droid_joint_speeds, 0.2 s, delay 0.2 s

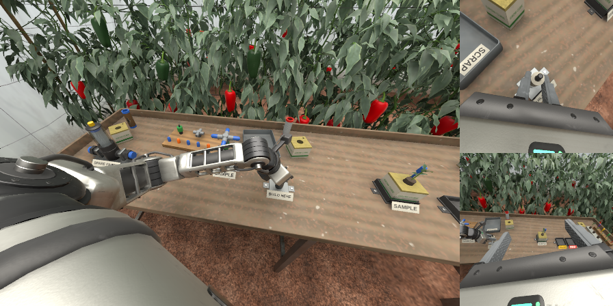R joints 36 75 44 143 -82 94 19, 296 -289 491, 93 24 -29, 33 -88 35, 110. L joints 36 32 -52 113 -148 72 27, 481 65 74, 54 -33 -77, -53 -85 -1, 22. Torso joints 463. Base. Head 32 44. Camera 110 44 490, 61 39 -69, 54 -84 0

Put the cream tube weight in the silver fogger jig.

[0.00, 0.00, 0.00, 0.00, 0.00, 0.00, 0.00, 0.00, 0.00, 0.00, 0.00, 0.01, 0.00, 0.00, 0.00, 0.63, 0.000, 0.000, 0.000, 0.00, 0.00, 0.00]
